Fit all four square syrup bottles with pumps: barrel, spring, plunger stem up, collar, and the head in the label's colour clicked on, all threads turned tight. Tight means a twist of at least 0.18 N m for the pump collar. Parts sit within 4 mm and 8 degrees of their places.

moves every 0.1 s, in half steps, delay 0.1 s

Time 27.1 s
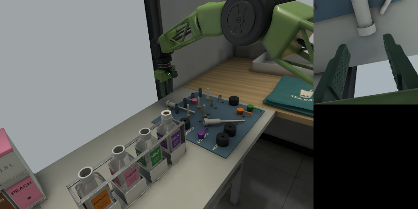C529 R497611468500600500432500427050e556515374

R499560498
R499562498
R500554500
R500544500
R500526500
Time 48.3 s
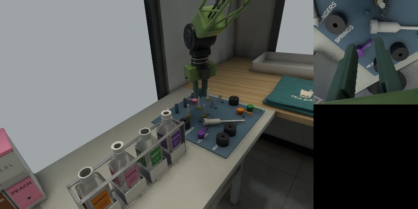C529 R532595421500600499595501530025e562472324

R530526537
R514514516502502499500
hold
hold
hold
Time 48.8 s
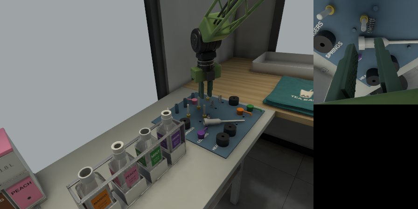C529 R538600427500600500596500527025e565479330

R496524509
R494550515
R495568513
R499564504
R499554502
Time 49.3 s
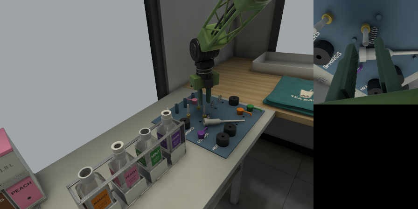C529 R537609429500600500596500527025e564484334

R500546500
R500522500
R500508500
hold
R500500500499500502482
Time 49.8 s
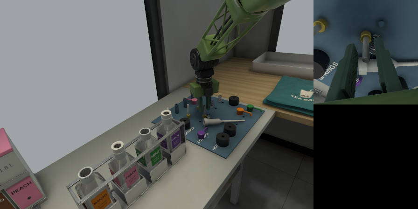C529 R537618430500600500596500527025e563489338

hold
hold
hold
hold
hold
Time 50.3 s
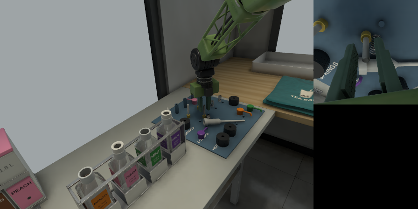C529 R537618430499600500596501527025e563489338

hold
hold
hold
R500500500500500500497
hold
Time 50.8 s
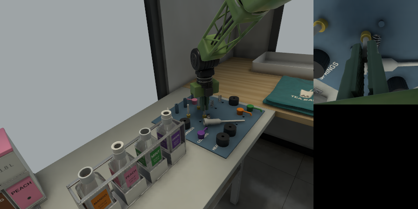C529 R537618430499600500596501527008e563489338

hold
R500476500
R497450495
R483428477500496500500
R467422458500492500500
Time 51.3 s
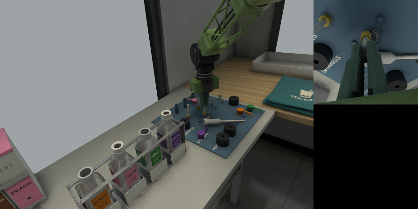C529 R537611429499600500596501527007e563486336

R456414441500490500500
R448410431500488500500
R443414427500488500500
R442418423498488499500
R438422420498488499500
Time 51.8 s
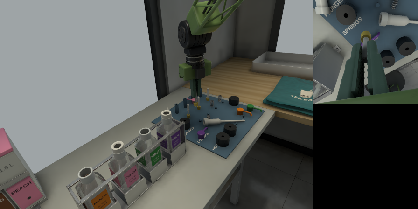C529 R525591414499600501593500536007e559469319

R435426417500488500500
R434434414498488499500
R432442412498488499500
R432456412498490501500
R435468415499490502500
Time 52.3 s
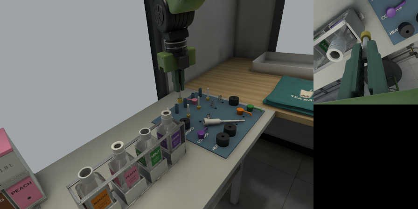C529 R506571389500600500588500547007e553454300

R449488433500492500500
R463500451498494499500
R481504477
R494502492
hold
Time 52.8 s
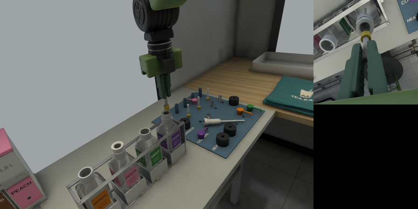C529 R497568376500600499586501551007e548449289

hold
R498508508
R495516511502500501500
R496522509
R497518503
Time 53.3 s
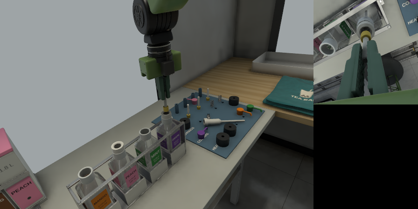C529 R496571377499600500586501551007e548450290

R499522502
R500528500
R500530500
R500530500
R500518500
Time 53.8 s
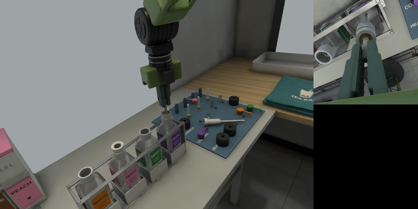C529 R495578377499600500586501551008e546452293

R500506500
hold
hold
R500500500500500500514
hold
hold
